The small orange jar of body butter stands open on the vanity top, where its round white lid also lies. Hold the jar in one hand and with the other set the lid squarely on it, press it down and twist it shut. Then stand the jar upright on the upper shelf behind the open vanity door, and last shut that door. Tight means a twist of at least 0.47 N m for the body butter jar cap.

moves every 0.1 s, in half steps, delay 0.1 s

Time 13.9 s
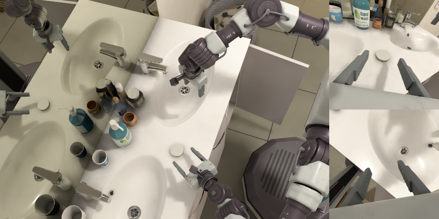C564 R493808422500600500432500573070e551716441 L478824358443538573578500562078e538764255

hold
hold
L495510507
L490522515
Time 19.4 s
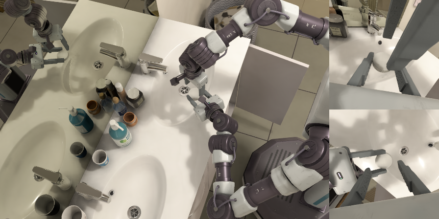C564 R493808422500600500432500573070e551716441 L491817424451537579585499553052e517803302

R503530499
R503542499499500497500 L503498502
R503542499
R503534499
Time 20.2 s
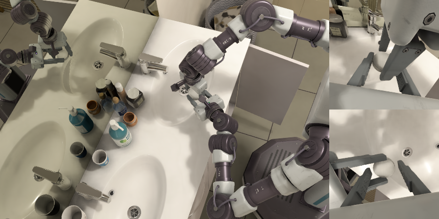C564 R493819421501600500432501573070e548723441 L491817424451537579585499553052e517803303

hold
R503498502500500500469
hold
hold
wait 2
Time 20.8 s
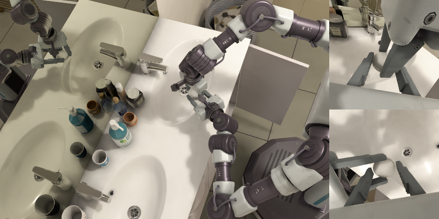C564 R493819422501600500432501573057e548723441 L491817424451537579585499553052e517803303

hold
hold
hold
hold
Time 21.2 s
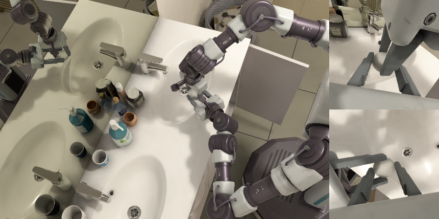C564 R493819421501600500432501573053e548723441 L491817424451537579585499553052e517803303

hold
hold
hold
L503498499499500502514
hold
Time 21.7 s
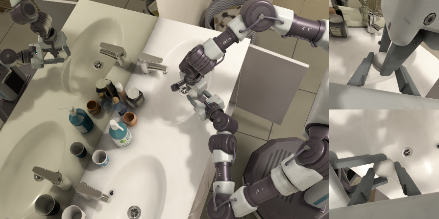C564 R493819422501600500432501573053e548723441 L491817424451537579585499553052e517803303

hold
hold
hold
hold
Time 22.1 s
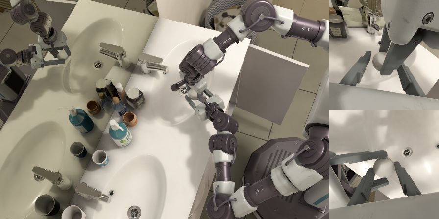C564 R493819422501600500432501573053e548723441 L491817424450537579585500553067e517803303

L510500490
L524500468
L528498442500498500500
L520498422500494500500
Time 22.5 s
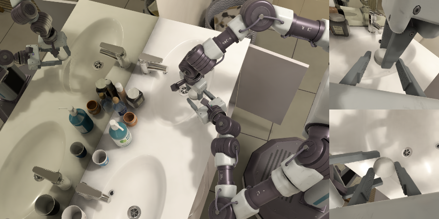C564 R493819422501600500432501573053e548723441 L494817419450537579585500553067e518803299

L487500420500488500500
L441502435500480500500
L409500449500474500500
L401502454500474500500
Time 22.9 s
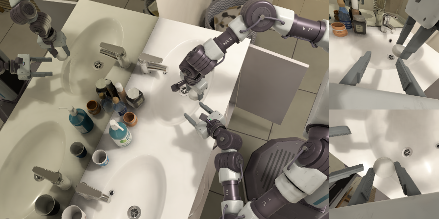C564 R493819421501600500432501573053e548723441 L484818402440537571576500564067e523798285

R504496505499496502500 L400502451500474500500
R508490510501488503500 L402502452500472500500
R509484518500478500500e503498509 L401502464500472500500
R511480527501470498500e504498512 L397508480500472500500
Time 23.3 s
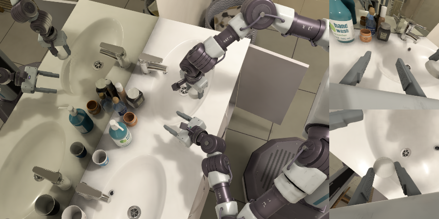C564 R493818423500600500427500569053e549722443 L464818393429537560564499577067e522795284

R510478531500468500500e506488512 L393512500499470502500
R509478533500466500500 L398516517499472502500e469522581
R510476531498466499500 L415516524500476500500
R511476530498466499500 L435510523500480500500
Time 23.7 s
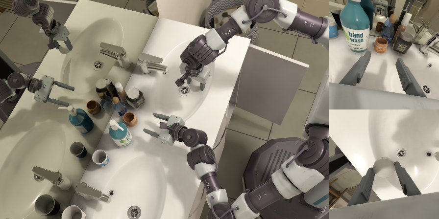C564 R494814429500600500413500549053e551718446 L441822394418537544547500588067e517798295

R511476530500466500500e506492512 L459508518500486500500
R511476530501466498500e506496512 L478502511499492502500
R511480527501470498500e506496509 L489502505
R508484520500478500500e504496505 L497500505500498500500
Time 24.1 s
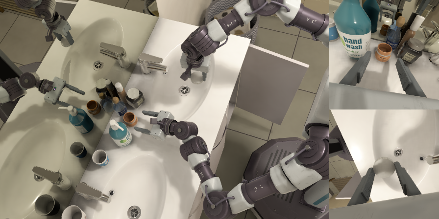C564 R496809436501600500403501525053e553715450 L433823397415537536539500592067e514800305

R505488513500486500500e502500501 L501498503
hold
hold
R504500501
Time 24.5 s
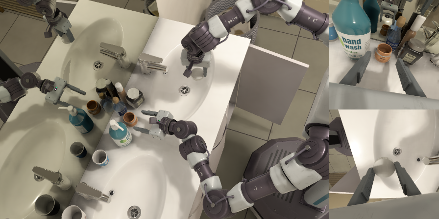C564 R496807438501600500401501517053e555713451 L432824397415537536539500592067e513800307

hold
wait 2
L495510504
L487522505
L479532510
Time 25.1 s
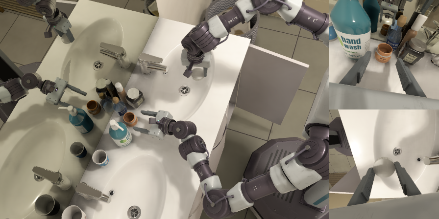C564 R496807438501600500401501517053e555714451 L431825398414537536539500592067e513801307

L474534513
L468526515
L470516516
L475508512
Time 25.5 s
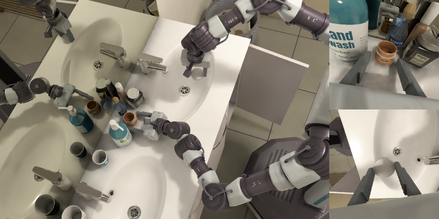C564 R496807438501600500401501517053e555714451 L424832400414537536539500592067e513802313

L483504510
L489498505
L495498504
L499498502497500501500
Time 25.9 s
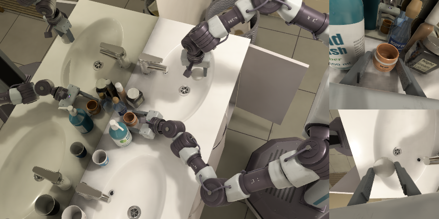C564 R496807438501600500401501517053e555713451 L420833402414537536539500592067e512802317

hold
L503498499500500500500
hold
hold
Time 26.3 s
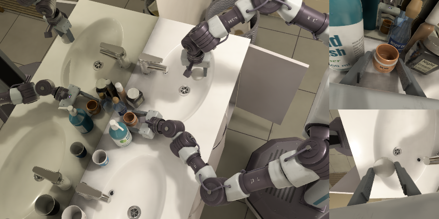C564 R496807438501600500401501517053e555713451 L420833402415538536539500592067e512802317

hold
L502498501
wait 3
L504496501500500500476
hold
L503498499
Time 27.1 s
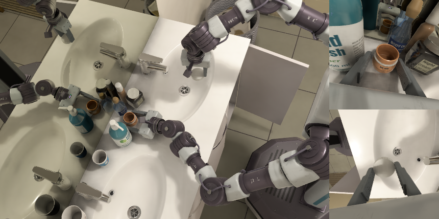C564 R496807438501600500401501517053e555713451 L420833402415538536539500592064e512802318

hold
hold
hold
hold
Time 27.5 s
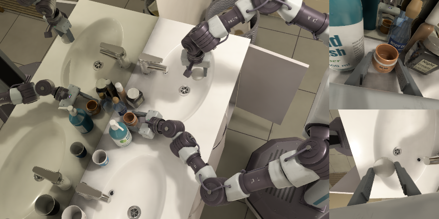C564 R496807438501600500401501517053e555713451 L420833402415538536539500592057e512802317

hold
hold
hold
L506484499
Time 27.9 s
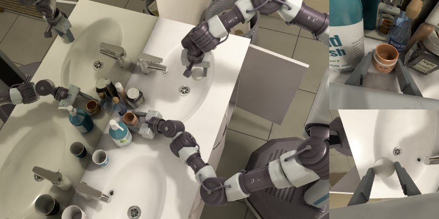C564 R496807438501600500401501517053e555713451 L420833402415538536539500592057e512802317

L513470495
L538458487
L567456476
L589460469
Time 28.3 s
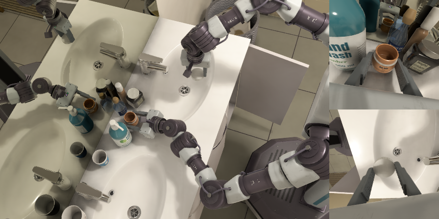C564 R496807438502600500401502517053e555713451 L423829401415538536539500592057e512801313

L601464470
L606472490500504500500
L608476516500510500500
L601484548499518502500
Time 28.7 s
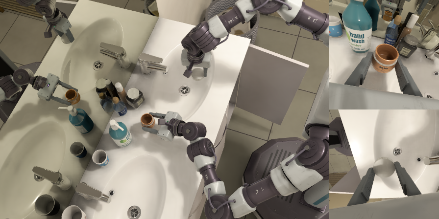C564 R497807438501600500401501517053e555713451 L444821395415538537540500592057e515800301

L595492573499524502500
L592496588500526500500
L587496589502526501500
L587498589502526501500
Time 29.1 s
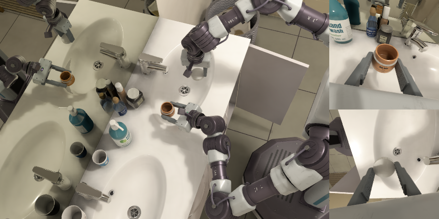C564 R496807438502600500401501517053e555714451 L464820408422538549554501584057e515802305

L587498589500524500500
L590498588500524500500
L586498586500524500500
L572498569500520500500
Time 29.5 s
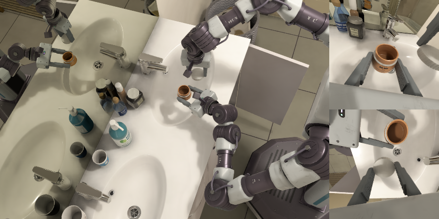C564 R496807438502600500401501517053e554714451 L482819427432538563568500573057e515807317

L554498552500516500500
L534498531502510501500
L524498519502506501500
L512498508
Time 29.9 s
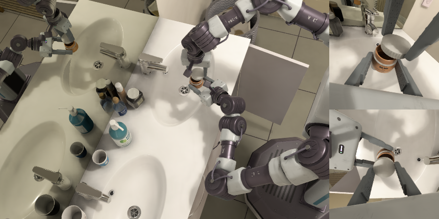C564 R496807438501600500401501517053e555714451 L493819439440538571576500565057e516809325

L508498503500502500500
hold
hold
hold
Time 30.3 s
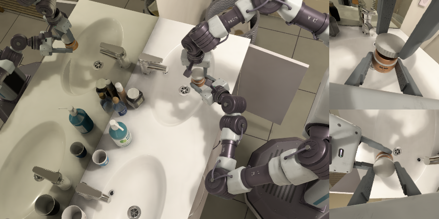C564 R496807438501600500401501517053e555714451 L494819440441538572577500563057e516809326

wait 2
R503504499 L504500501
R503508499
R503512499
R503512499
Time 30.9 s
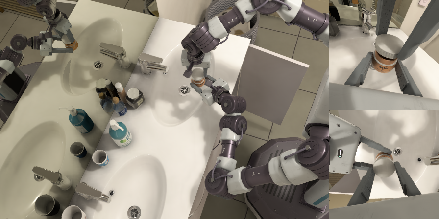C564 R496808438502600500401501517053e554714451 L494819440441538572577500563057e516809326

R503510499
R504506501
hold
R503502499
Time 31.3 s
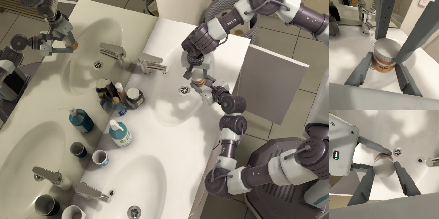C564 R496811438501600500401501517053e554716452 L494819440441538572577500563057e516809326

R503500499
hold
hold
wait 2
R503504499
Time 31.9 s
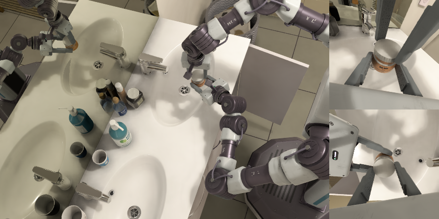C564 R496811438501600500401501517053e554716452 L494819440441538572577500563057e516809326

R503508499
R504508501
R504506501500504500500
R504504501500526500500
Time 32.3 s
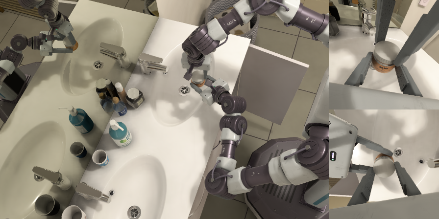C564 R496813438501600500402501517053e553717452 L494820440441538572577500563057e516809326

R503502499502554501500
R503502499502580501500
R504502501500594500500
R504502501500602500500
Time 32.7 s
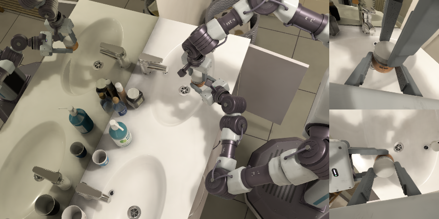C564 R496813438501600500419501558053e553719454 L494820440441538572577500563057e516809326

R504502501500604500500
R504502498500604500500
R504502498500606500500e499518509
R504502498499606502500e499504502
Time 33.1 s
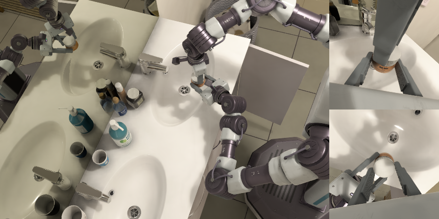C564 R496813438501600499481501598053e552724457 L494820440441538571577500563057e516809326

R504502498499604502500e498500499
R504502498500604500500e498504499
R504500498500604500500e497506498
R504502498498606499500e497510501
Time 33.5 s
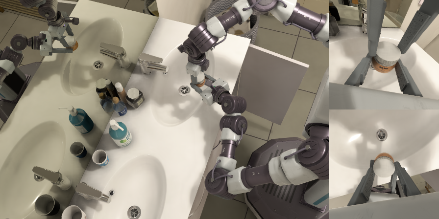C564 R497813438499600499563501578053e553724458 L494820440441538572577500563057e516809326

R504502498497604501500e497504498
R504502498499604502500
R504500498500602500500e496506495
R501502498498604499500e496504492
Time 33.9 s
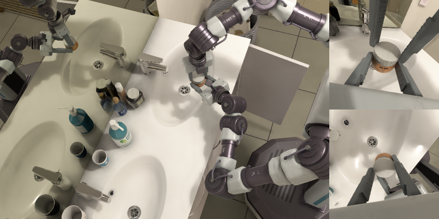C564 R497813438498600500598502521053e553724459 L494820440441538572577500563057e516809326

R501502498497604501500e495504494
R503502499499604502500e496504495
R503500499500602500500e497500491 L504496501
R503500499500604500500e494506491
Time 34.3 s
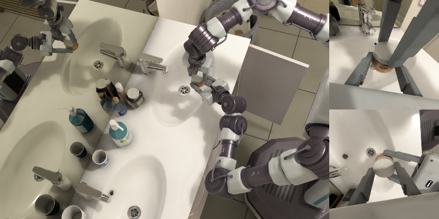C564 R496813438498600501585502448053e553724458 L494820440441538571577500563057e516809326

R501500498499602502500e495506494
R503502499499604502500e495508494
R503502499499602502500e496506495
R503500499499590502500
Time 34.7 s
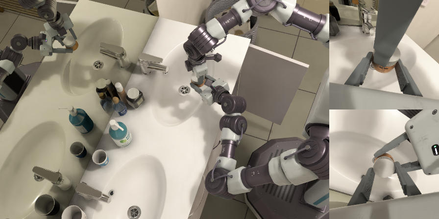C564 R496813438499600502526502403053e552724457 L494820440441538572577500563057e516809326

R503500499500576500500e495502489
R503502499500556500500
R503500499500536500500
R501500498499522502500
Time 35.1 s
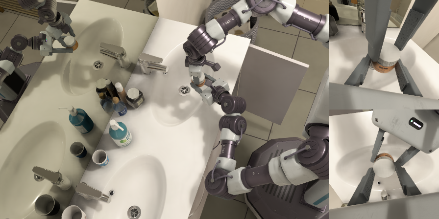C564 R497813438500600502479502402053e552724456 L495820440443538573579500562057e516809325

hold
R497498501
hold
R497498501501510503515
hold
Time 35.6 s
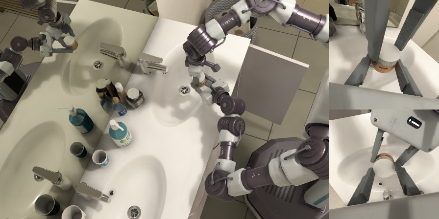C564 R497813438501600502476502403053e552724456 L495820440444538574580500560057e516808323

hold
hold
R504496498
R504486498
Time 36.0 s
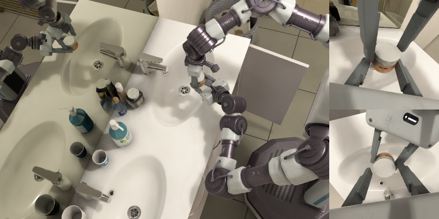C564 R496813438500600502472502404068e552724456 L494819440441538572577500563057e516809326

R503470499 L507496497
R504458501 L521492488500506500500
R506456502e510468490 L538484477500516500500
R521474512496496502500e520474521 L562478467500526500500
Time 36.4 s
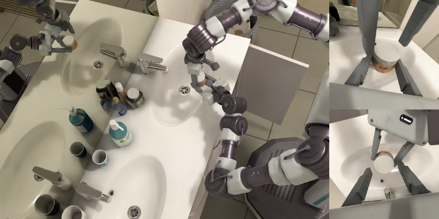C564 R496808438500600502472501404068e553721456 L496819439443538573578500562057e516809324

R539492524493492503500 L584478463500532500500
R564506541488488504500 L597490479500534500500
R581512556485484507500 L608502499500536500500
R589516561483482508500 L610514520500534500500
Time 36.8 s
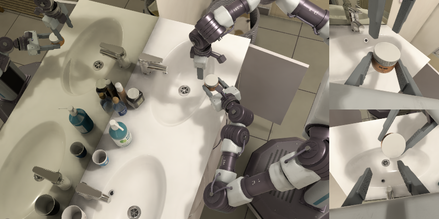C564 R504805442498600497477497403068e560717467 L511815433459537583590500544057e514804313

R590516560483482508500e592516607 L605524534500528500500
R589516554484482509500e598518594 L599532544500524500500
R589516551484482509500e604524586 L594536547500522500500
R589520551484482509500 L590536550500520500500
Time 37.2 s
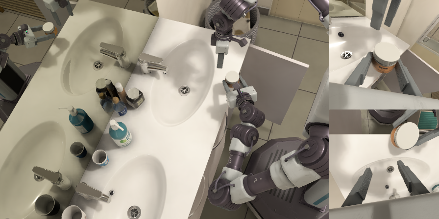C564 R522809455492599485491484402068e581721492 L533820439478538590597500524057e519811317

R586522552486482510500 L584538551500518500500
R588526548485482511500 L582540554500516500500
R589528547485482511500 L581540556500516500500
R589530544485482511500 L581540556500516500500
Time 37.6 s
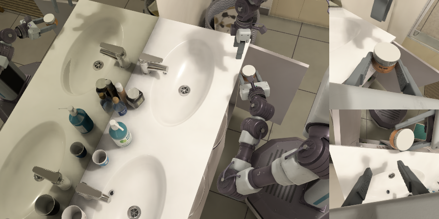C564 R541814467487595472506473404068e606729507 L551828451490538592599500510057e528821328

R586530540486482513500 L574538551502514501500
R588536538486484513500e607542513 L558530540502512501500
R589538537486484513500 L541522528500508500500
R585540532488482514500 L526514515
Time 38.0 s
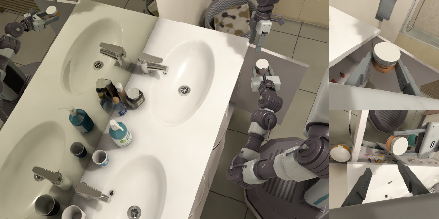C564 R560822476483590460521463409068e631739513 L567837463500538593600501500057e536826340

R588544531488482514500 L516508509501504498500
R586546530489484516500 L508502503
R587548528489484516500
R587548526489484516500 L503498499
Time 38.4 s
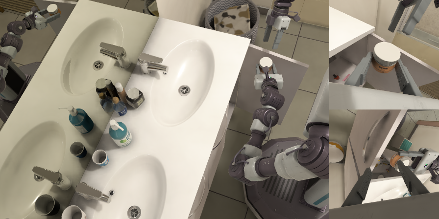C564 R579831484478583449537458417068e652749511 L571839466503538593600500497057e538827342

R587550526489486516500 L501498498
R585552525489486516500
R582552522490486515500
R565540518493488514500
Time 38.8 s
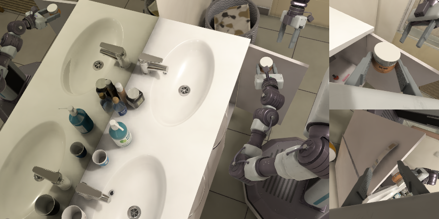C564 R597842490474575439551457426068e663755507 L571839466503538593600500497057e538827343

R545526512496492509500
R529516508498496506500
R518510502498496503500
R510506500499498502500
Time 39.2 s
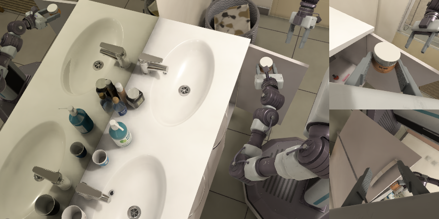C564 R608849493472570434559458431068e663756507 L571839466503538593600500497057e538827342

hold
hold
hold
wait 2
R499496494 L501498496
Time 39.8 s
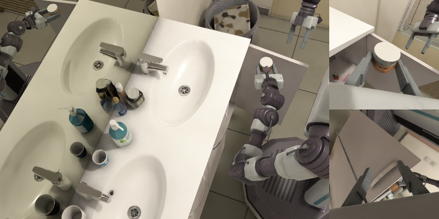C564 R609850494473569433559458432068e663756507 L571839466503538593600500497057e538827342

hold
L501498496
R499498497
hold
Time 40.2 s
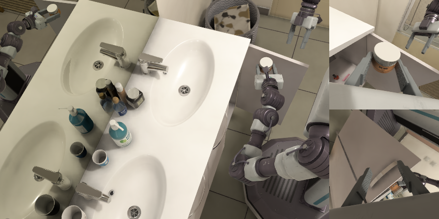C564 R609850493473569433559458432068e663756507 L571839466503538593600500497057e538827342

hold
R502502497 L499502497
R502512497e494514501 L499510497e501512503
R501524498e496528502 L502524497e499528504
R501536498e496540502 L502536497e499540504
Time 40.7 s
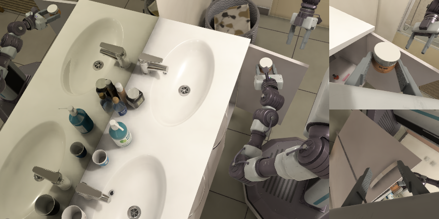C564 R609851493472569433560458432068e663757507 L571840465503538593600500497057e538828342

R498544499e493544503 L501544498e501544503
R502552497e489544505 L501552498e504546501
R502548497e491542503 L501548498e502544501
R499542497e493544503 L499544497e502542501
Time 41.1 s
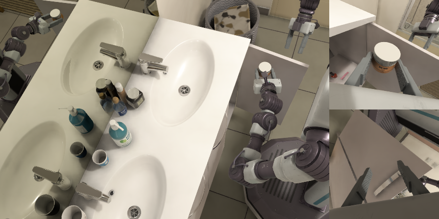C564 R609862493473569433559457432068e662766508 L571850466503538593600500497057e539837342

R499538497e496542502 L499538497e501540503
R502538497e496540502 L501536496e501540503
R499538497e496540502 L502538497e499540504
R501536498e497542501 L501538498e499540504
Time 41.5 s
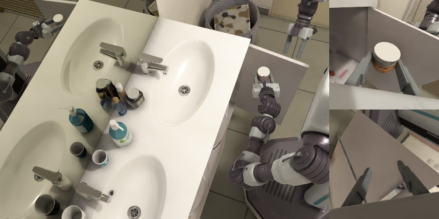C564 R609871493473569433559458432068e661775508 L571860465503538593600500497057e539846342

R501536498e497542501 L501536498e499540504
R501538498e496540502 L501536498e499540504
R501538498e496542502 L501538498e501542503
R501538498e496542502 L499540497e501542503
